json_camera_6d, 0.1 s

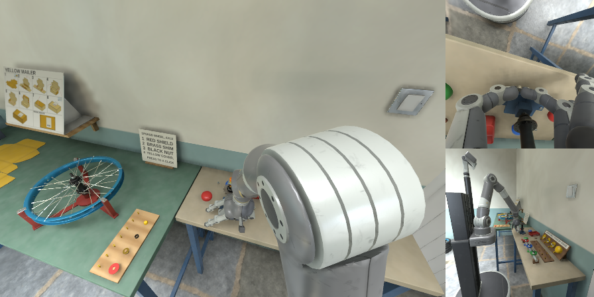R 49 296 754, -9 68 73, -100 -8 -5, 3, tips 0 -14 158, 30 112 167, 0 12 160, -30 112 167. Base. Camera 734, 0 -78 -62
{"arm": {"position": [0.049, 0.296, 0.754], "rotation": [-0.024, 0.727, -0.686, -0.996, -0.076, -0.046], "gripper": 0.003, "thumb": [0.000, -0.014, 0.158], "index": [0.030, 0.112, 0.167], "middle": [0.000, 0.012, 0.160], "ring": [-0.030, 0.112, 0.167]}, "base": [0.000, 0.000, 0.000]}

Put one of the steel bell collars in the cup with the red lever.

{"arm": {"position": [0.081, 0.284, 0.721], "rotation": [-0.112, 0.720, -0.685, -0.991, -0.131, 0.024], "gripper": 0.000, "thumb": [0.000, -0.011, 0.156], "index": [0.030, 0.104, 0.172], "middle": [0.000, 0.006, 0.158], "ring": [-0.030, 0.104, 0.172]}, "base": [0.000, 0.000, 0.000]}
